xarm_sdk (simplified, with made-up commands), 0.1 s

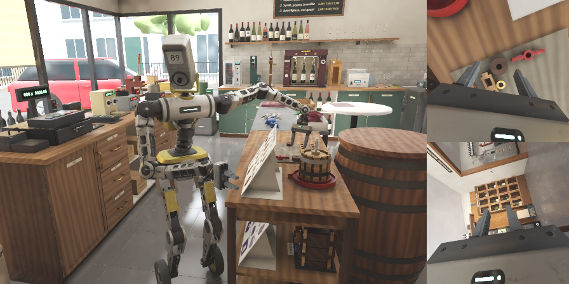R 565 11 144, 98 19 0, 0 1 -100, 35. L 204 652 116, 9 -25 -97, -94 -33 0, 74. Base. Camera 1538 -542 645, -87 41 -28, 43 90 -2
right.set_servo_cartesian([565.2, 10.7, 143.5, -89.8, 0.5, -79.0])
right.set_gripper_position(268)
left.set_servo_cartesian([203.9, 651.8, 116.3, -179.8, -15.2, -70.7])
left.set_gripper_position(572)
base.move(0.0, 0.0, 0.0)

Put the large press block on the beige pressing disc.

right.set_servo_cartesian([565.3, 10.7, 143.5, -89.8, 0.5, -79.0])
left.set_servo_cartesian([192.5, 656.7, 82.3, -179.9, -14.4, -73.4])
